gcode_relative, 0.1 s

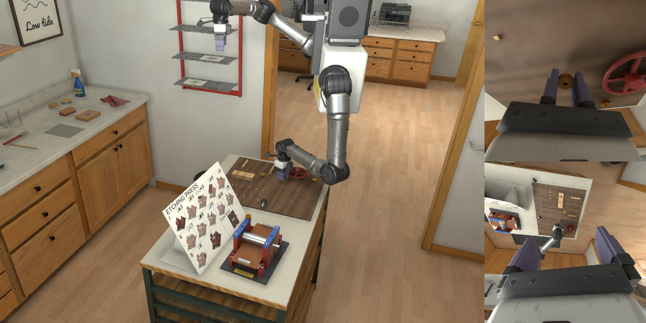R 544 -87 699, 0 0 -100, 0 -100 0, 94. L 221 40 67, 1 -1 -100, -64 -77 0, 24. Base. Camera 345 1841 1195, 4 -86 -50, -100 -5 1

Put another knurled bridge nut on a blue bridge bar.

T2 G91 G1 X2.0 Y21.8 Z5.8 A-0.1 B0.0 C3.9 S0.0
